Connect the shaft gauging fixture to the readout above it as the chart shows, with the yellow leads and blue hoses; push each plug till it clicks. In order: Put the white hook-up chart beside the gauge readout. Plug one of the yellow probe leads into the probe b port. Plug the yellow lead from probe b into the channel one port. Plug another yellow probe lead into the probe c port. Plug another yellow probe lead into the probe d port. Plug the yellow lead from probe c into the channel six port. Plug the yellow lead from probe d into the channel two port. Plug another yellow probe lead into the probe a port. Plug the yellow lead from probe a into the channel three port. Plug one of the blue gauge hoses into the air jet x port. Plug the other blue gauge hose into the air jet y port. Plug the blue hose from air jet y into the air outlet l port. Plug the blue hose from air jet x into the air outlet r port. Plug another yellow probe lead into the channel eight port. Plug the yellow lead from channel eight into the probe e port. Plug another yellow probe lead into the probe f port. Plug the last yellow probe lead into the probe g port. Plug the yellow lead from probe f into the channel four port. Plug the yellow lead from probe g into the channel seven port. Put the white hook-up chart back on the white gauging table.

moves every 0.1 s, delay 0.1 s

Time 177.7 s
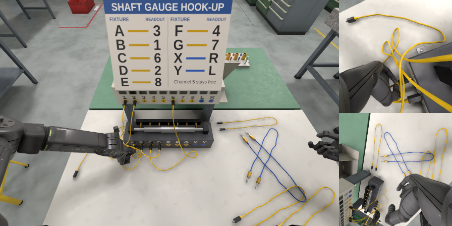C552 R608605310408515536517599501024t513514590i513564591m505537562r492534555l482533550e626533233 L456675330565569532567428520000t513467591i516454592m505462552r491464547l482465543e400574295 E500553

L498499511
L499499511
L499499510
hold
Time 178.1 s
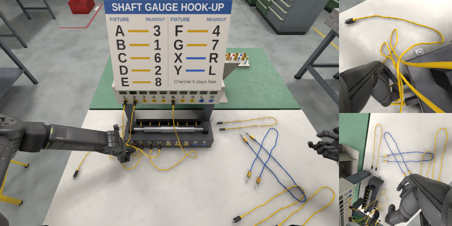C552 R608605310408515536517599501024t513514590i513564591m505537562r492534555l482533550e626533234 L455675332565569531567428520000t511467590i516454592m505462552r491464547l482465543e401574296 E500553

hold
hold
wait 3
L500499497t505489494i502511493m500500501r500500501
L500499489t504500498i500499497m500499503r500502502l500500502
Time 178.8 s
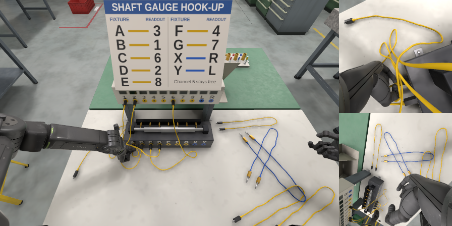C552 R608605310408515536517599501024t513514590i513564591m505537562r492534555l482533550e626533234 L455675333565569532567428520000t510467590i516454592m505462552r491464547l482465543e400574296 E500553

L499499481t503513501i498486500m500502507r500501505l501502506
L498496474t502516500i498482500m500501506r500502507l500501504e488498491
L493484472t500518501i498483501e481490488
L488469473500499500500t500511500i499492500m500500504r500500504l500500501e475481485
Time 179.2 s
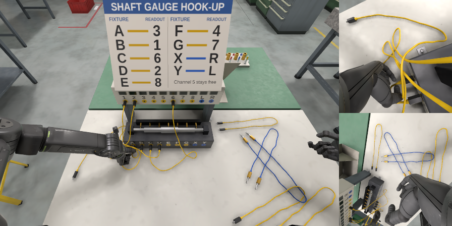C552 R608606310408516536517599501024t513514590i513564591m505537562r492534555l482533550e626533232 L455675326565569532567428520014t514479591i514441591m505463559r492466553l482467547e397574292 E500553

L485459476500492502500t499505500r500500502l500500501e472477482
L483456478500485503500t500501500e473478480
L483457480500479505500m500500501l500500501
L483459481501476506500l500500501
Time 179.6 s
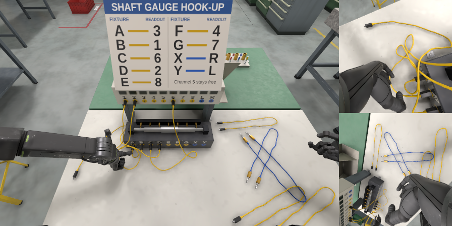C552 R608606310408515536517599501024t513514590i513564591m505537562r492534555l482533550e626533233 L451663320560571537566430526024t513486591i513436591m505463562r492466555l482467548e388567286 E500553

L483461481500475506500
L482463481500475506500l501500501
L482465483499474506500
L481467484499474506500
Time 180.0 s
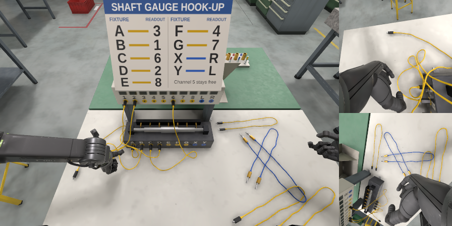C552 R608606310408515536517599501024t513514590i513564591m505537562r492534555l482533550e626533233 L445651314544574551562434543024t514486591i513436591m505463562r492466555l482467549e383563280 E500553

L481469485498474506500
L480471486498474507500
L480473487497474506500e495488495
L479475489497474506500e497482500
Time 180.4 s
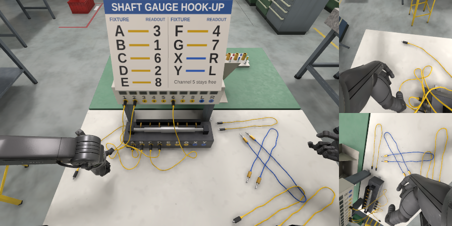C552 R608606310408515536517599501024t513514590i513564591m505537562r492534555l482533550e626533233 L438641310523577559551439560024t514486591i513436591m505463562r492466556l482467549e380560277 E500553

L479477491496474506500e498477504
L479478492496474506500e498478503
L479480493495474505500e499479502
L478482494495473505500e499480501
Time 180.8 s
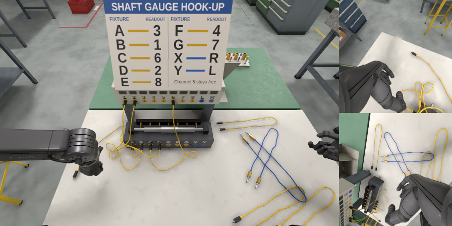C552 R608605310408516536517599501024t513514590i513564591m505537562r492534555l482533550e626533233 L431634307502580560536444574024t514486591i513436591m505463562r492466556l482467549e379553277 E500553

L478484495495473504500e499483499
L478485497495474504500e498482499
L478487498494474504500e498485499
Re500499501 L478488500494474504500e500484499
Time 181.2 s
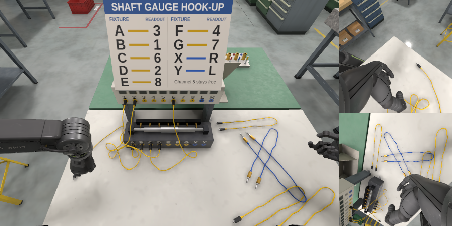C552 R608605310408516536517599501024t513514590i513564591m505537562r492534555l482533550e626533233 L424629306482583553515449585024t514486591i513436591m505463562r492466556l482467549e378548277 E500553

L478491501494474503500e501486500
L478493502494474502500e500487499
L479495504494474502500
L479496505494474501500
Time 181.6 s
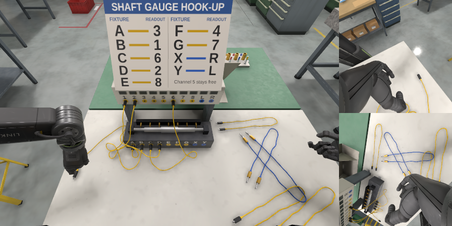C552 R608606310408515536517599501024t513514590i513564591m505537562r492534555l482533550e626533233 L417626306466585540492455589024t514486591i513436591m505463562r492466556l482467549e378544276 E500553

L479499506494474501500
L479500507494474500500e500499499
L479503507493475500500e501498502
L480504508494475500500
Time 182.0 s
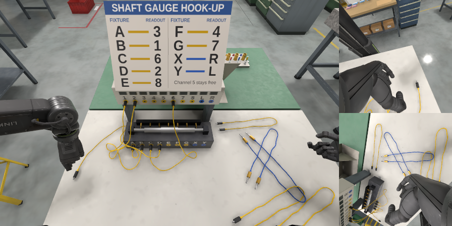C552 R608606310408516536517599501024t513514590i513564591m505537562r492534555l482533550e626533233 L410626308457587523467461586024t514486591i513436591m505463562r492466556l482467549e378544275 E500553

L480506509494475499500
L481508510494474499500
L481510511494474498500
L482512511494475498500
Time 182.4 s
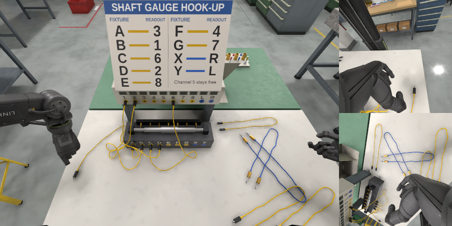C552 R608606310408516536517599501024t513514590i513564591m505537562r492534555l482533550e626533233 L404628310454589504444468576024t514486591i513436591m505463562r492466556l482467549e378545277 E500553

L483514511495475497500
L483516511495475497500
L484518511496474497500
L485520511496475497500
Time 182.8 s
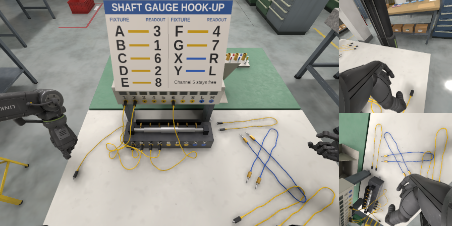C552 R608606310408516536517599501024t513514590i513564591m505537562r492534555l482533550e626533233 L399633313458590485424474560024t514486591i513436591m505463562r492466556l482467549e380548279 E500553

L487522510496476496500
L488523509497477496500
L491522508497479496500
L492519505498482497500
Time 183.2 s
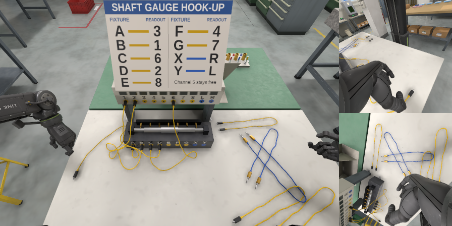C552 R608606310408516536517599501024t513514590i513564591m505537562r492534555l482533550e626533233 L395640316468590471410480539024t514486591i513436591m505463562r492466556l482467549e382554282 E500553

L495513503499488498500
L497507501
hold
hold
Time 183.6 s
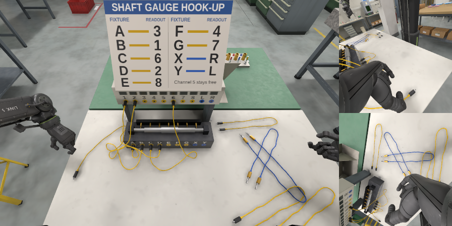C552 R608606310408516536517599501024t513514590i513564591m505537562r492534555l482533550e626533233 L394644318474590465405483527024t514486591i513436591m505463562r492466556l482467549e384557283 E500553

hold
L500500499
R499504499e500507499 L500504499e501503502
R499512499e500515499 L500512499e501511502
R499522499e500524500 L499522499e501521502
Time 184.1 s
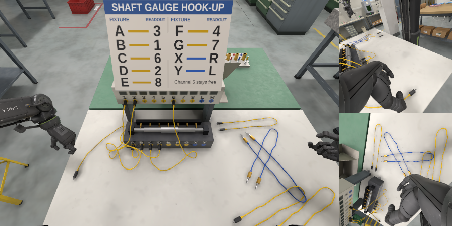C552 R608606310408516536517599501024t513514590i513564591m505537562r492534555l482533550e626533233 L394644318474590466405483526024t514486591i513436591m505463562r492466556l482467549e384556284 E500553

R500530499e501531501 L499531499e502530502
R500533499e501532502 L499533499e502532502
R500532499e501531502 L500533499e502531502
R500530498e500530501 L500530499e501529501
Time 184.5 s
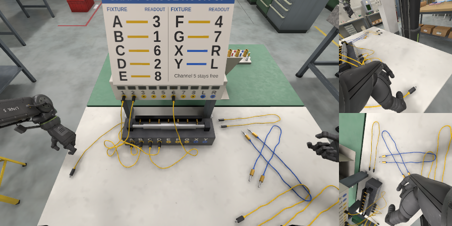C552 R608607310408515536517599501024t513514590i513564591m505537562r492534555l482533550e626534233 L394645318474590465405483526024t514486591i513436591m505463562r492466556l482467549e384557284 E500553

R500526498e500529500 L500527499e500528500
R500520498e499524498 L500520499e498523498
hold
hold
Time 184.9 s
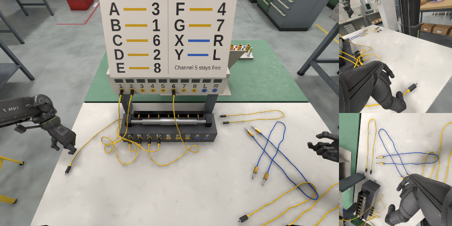C552 R608605310408516536517599501024t513514590i513564591m505537562r492534555l482533550e626533233 L394644318474590466405483527024t514486591i513436591m505463562r492466556l482467549e384556284 E500553

hold
hold
L499505500500496499500
L498511501499492499500
L497519502499488498500
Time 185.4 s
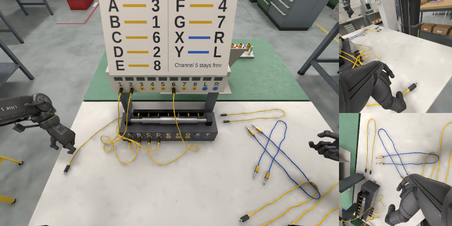C552 R608605310408516536517599501024t513514590i513564591m505537562r492534555l482533550e626532233 L394644318475590465405483525024t514486591i513436591m505463562r492466556l482467549e384557284 E500553

L496525502498488498500
L497529501499490498500
L498529500
L499521499
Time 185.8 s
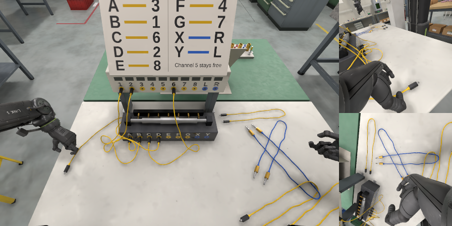C552 R608605310408516536517599501024t513514590i513564591m505537562r492534555l482533550e626532233 L393652319482590460402486513024t514486591i513436591m505463562r492466556l482467549e387564286 E500553

hold
L500504499
hold
hold
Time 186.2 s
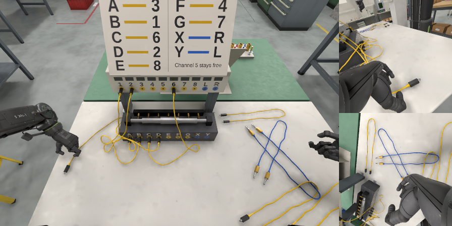C552 R608605310408516536517599501024t513514590i513564591m505537562r492534555l482533550e626532233 L393656319482590461402486512024t514486591i513436591m505463562r492466556l482467549e389566287 E500553

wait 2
L499503493t500495500i500505500
L497508487
L496515482501500499500
R499499499 L496520482i500505500
L497523486i500505500
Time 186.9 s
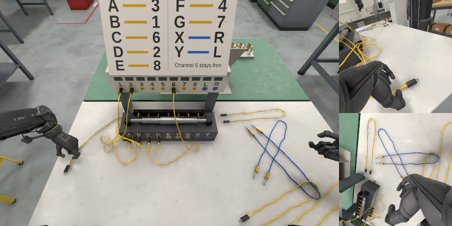C552 R608605310408516536517599501024t513514590i513564591m505537562r492534555l482533550e626532233 L392659315482590461402486512017t514481591i514440591m505463562r492466556l482467549e387567285 E500553

L498522491t501498500i501505500
L499516495t501497500i501505500
Lt501496500i501505500
L500504498t500496500i500505500
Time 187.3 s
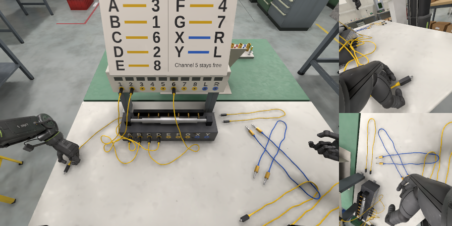C552 R608605310408516536517599501024t513514590i513564591m505537562r492534555l482533550e626532233 L392665313483591461402487512011t514479591i515447591m505463562r492466556l482467549e389571285 E500553

Lt500496500i500504501
Li500503501
Lt500497500i500503502
Lt500497500i500503502
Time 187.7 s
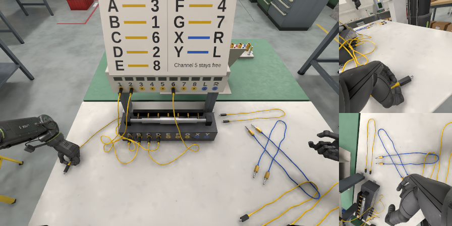C552 R608605310408515536517599501024t513514590i513564591m505537562r492534555l482533550e626533233 L392665313483591461402487512004t515474591i516452590m505463562r492466556l482467549e389572285 E500553

Lt500496500i500503502
Lt500495500i500503501
L498500499t500499499i500499501
L498494499t501494497i501504498m500500499r500500499
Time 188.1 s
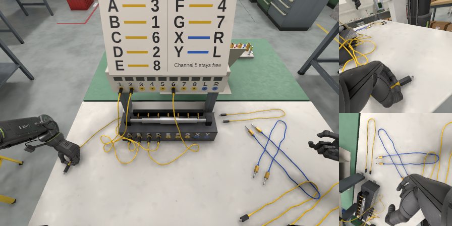C552 R608605310408515536517599501024t513514590i513564591m505537562r492534555l482533550e626533233 L392665313483591461402487512000t515472591i516456591m505463562r492466556l482467549e389571285 E500553

L498487499t501488494i502509495m500500497r500500497l500500498
L499480499t501487493i502511493
L500478498t501492496i501507496m500500497
L500483498t501494497i501506497m500500497r500500498l501500498
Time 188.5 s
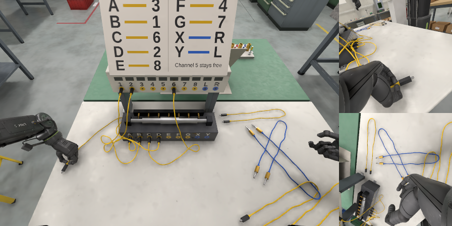C552 R608605310408516536517599501024t513514590i513564591m505537562r492534555l482533550e626532233 L392661312483591462402486512000t514470590i516456591m505463559r492467553l482467548e386567284 E500553

Lr500500498
L500496499m500500497r500500498l500500498
Lr500500498l500500498
hold
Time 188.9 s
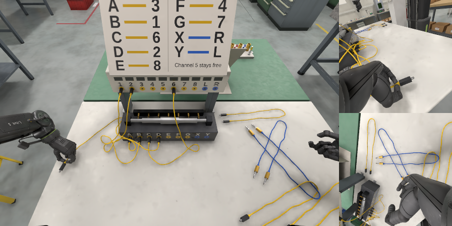C552 R608605310408516536517599501024t513514590i513564591m505537562r492534555l482533550e626533233 L392658312483591461402486512000t515470591i516456591m505463556r492467551l482467545e385566283 E500553

Lm500500498r500500498l500499498
hold
hold
L500487505502499500500m500499498r500499499l500499499
L500474511503498500500
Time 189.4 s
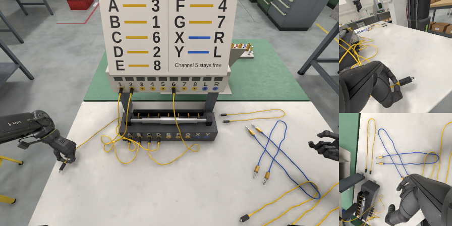C552 R608605310408516536517599501024t513514590i513564591m505537562r492534555l482533550e626532233 L392658313483591462402486512000t515470591i516456591m506463554r492467549l482465544e385565283 E500553

L501458517506498500500
L504447520508499499500
L509439523512503498500r500499499e485465486
L513437523514508498500t501492496i501507496
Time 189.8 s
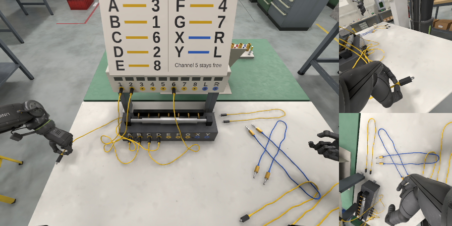C552 R608605310408516536517599501024t513514590i513564591m505537562r492534555l482533550e626533233 L393643319484594469401486510000t515470591i516456591m506462552r492466548l482465543e380556279 E500553

L517443521516513499500t501490495i502508495
L519451519516517499500t501489494i502509494r499499499
L520461517516519500500t501488493i502511493
L519467515515520500500t502487493i503512493
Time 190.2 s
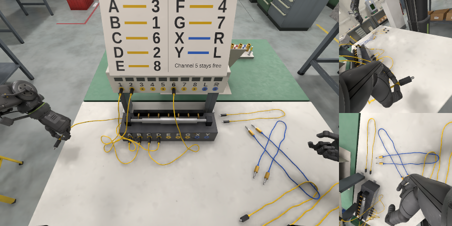C552 R608605310408516536517599501024t513514590i513564591m505537562r492534555l482533550e626533233 L399627327481598489404484523000t514470590i516457591m506462552r491465547l482465543e377548275 E500553

L519473513515521500500t502488494i502511494r500499500
L519477512514522500500t502489494i502509494
L519480511514522501500t501493497i501506497
L520482511514522501500t501491496i501507496
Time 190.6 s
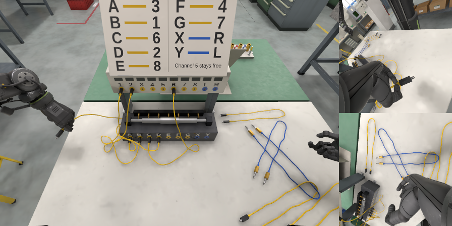C552 R608605310408516536517599501024t513514590i513564591m505537562r492534555l482533550e626533233 L405619332480598509412479542000t514470591i516457591m506462552r491464547l482465543e377545274 E500553

L520483510514522501500t501490495i502509495
L520484510513523501500t502488494i502510494
L520485510513523502500t502487493i500511492
L520487509513523502500t503486492i502512491
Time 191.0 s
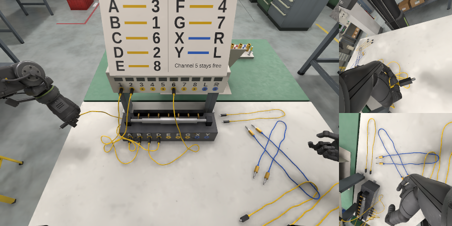C552 R608605310408516536517599501024t513514590i513564591m505537562r492534555l482533550e626533233 L411614336483595528425470558000t513470591i516457592m506462552r491464547l482465543e377544274 E500553

L520487509513523502500t503485492i503513491e503493505
L520488509513523502500e504491506
L520488508512523502500e505492508
L521489508512523502500t503487493i503511492
